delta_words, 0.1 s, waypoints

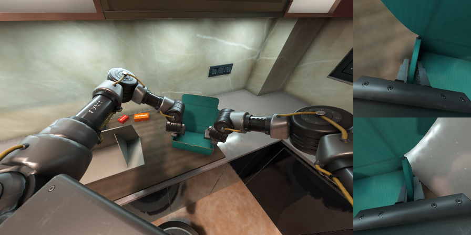R 220 579 453, 14 86 49, 97 -1 -26, 9. L 1 578 507, 5 86 51, 97 9 -24, 18. Base. Head 22 42. Camera 617, 0 67 75, 100 0 0

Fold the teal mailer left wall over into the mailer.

R right 3 down 12 away 3 tipaway 2 tipright 1 close 9 L down 12 away 4 tipaway 3 cw 1 tipleft 2 open 3 B500500500 E496500
